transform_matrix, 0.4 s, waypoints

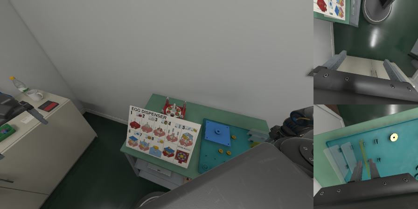R 149 -788 93, 0 0 -100, -74 67 1, 20. L 429 280 461, 0 0 -100, -71 71 0, 110. Base. Camera 123 -30 776, 64 -26 -73, -38 -93 0
right matrix: -0.667 -0.745 -0.003 0.149 -0.745 0.667 0.005 -0.788 -0.002 0.005 -1.000 0.093; gripper: 0.020
left matrix: -0.707 -0.708 -0.001 0.429 -0.708 0.707 0.002 0.280 0.000 0.002 -1.000 0.461; gripper: 0.110
base: 0.000 0.000 0.000

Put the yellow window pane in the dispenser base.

right matrix: -0.667 -0.745 -0.001 0.150 -0.745 0.667 0.004 -0.786 -0.002 0.004 -1.000 0.060
left matrix: -0.707 -0.708 -0.002 0.430 -0.708 0.707 0.002 0.280 0.000 0.003 -1.000 0.461
